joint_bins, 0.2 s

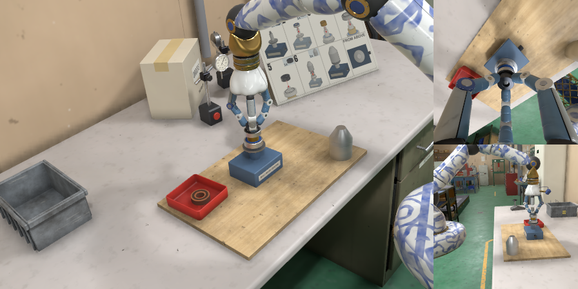R joints -8 40 -32 81 23 65 157, 583 -119 159, 1 0 -100, -100 9 -1, 24, tips 0 -20 146, 18 10 146, -17 10 145. Torso joints 475. Base. Camera 190 803 736, 40 -75 -53, -91 -40 -12

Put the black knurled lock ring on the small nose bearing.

121 130 118 129 135 129 171 16 128 128 128 128 128 128 128 128 128 128 128 128 128
